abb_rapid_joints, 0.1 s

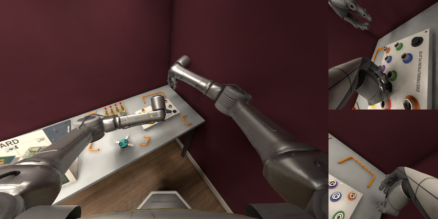R joints 70 23 -56 59 54 -63 20, 843 -72 954, -5 -9 -99, 90 44 -8, 29, tips 15 28 134, 26 73 136, 7 73 135, -11 44 71. L joints 53 25 -71 91 15 -86 62, 688 70 845, 6 34 -94, -99 13 -1, 16, tips 15 -32 134, 26 -64 135, 7 -65 135, -11 -46 60. Torso joints 759. Base. Camera 137 -1 1457, 68 -1 -74, -1 -100 0
T_ROB_R: MoveAbsJ [69.8,22.7,-56.0,58.7,53.8,-62.7,20.3], vmax, fine, tool0;
T_ROB_R: g_MoveTo 29.3;
T_ROB_R: Set_thumb [14.9,27.8,133.9];
T_ROB_R: Set_index [26.1,73.4,135.8];
T_ROB_R: Set_middle [6.9,73.4,135.2];
T_ROB_R: Set_ring [-10.7,43.6,71.2];
T_ROB_L: MoveAbsJ [52.6,25.0,-70.7,90.9,15.0,-86.0,62.2], vmax, fine, tool0;
T_ROB_L: g_MoveTo 16.4;
T_ROB_L: Set_thumb [15.5,-31.8,134.1];
T_ROB_L: Set_index [25.9,-64.0,134.9];
T_ROB_L: Set_middle [6.7,-64.8,135.2];
T_ROB_L: Set_ring [-11.0,-46.3,60.3];
Set_torso [758.8];
Set_base [0.0,0.0,0.0];

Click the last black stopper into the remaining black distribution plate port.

T_ROB_R: Set_thumb [14.5,27.9,133.8];
T_ROB_R: Set_index [26.4,74.0,136.0];
T_ROB_R: Set_middle [7.0,73.5,135.6];
T_ROB_R: Set_ring [-10.6,43.6,71.3];
T_ROB_L: MoveAbsJ [52.7,25.0,-70.7,91.0,15.1,-86.2,62.1], vmax, fine, tool0;
T_ROB_L: g_MoveTo 27.3;
T_ROB_L: Set_thumb [14.5,-26.8,133.6];
T_ROB_L: Set_index [25.9,-73.0,134.9];
T_ROB_L: Set_middle [6.7,-71.4,134.6];
T_ROB_L: Set_ring [-11.0,-45.3,62.7];
Set_base [0.0,0.1,0.0];
